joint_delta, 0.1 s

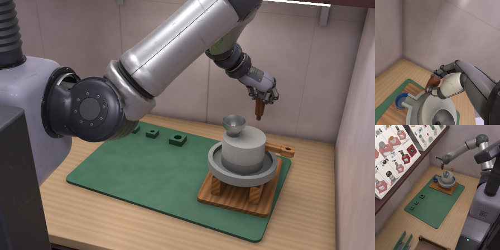R joints 151 40 5 110 76 61 -23, 504 -375 261, 42 -3 -91, -9 -100 0, 19, tips 12 21 104, 21 52 106, 6 54 105, -9 36 47. Torso joints 844. Base. Camera -488 -460 764, 82 23 -52, 28 -96 2

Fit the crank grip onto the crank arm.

R605545412515511537474485t501513497i499493498m500494498r500500500 B500500500
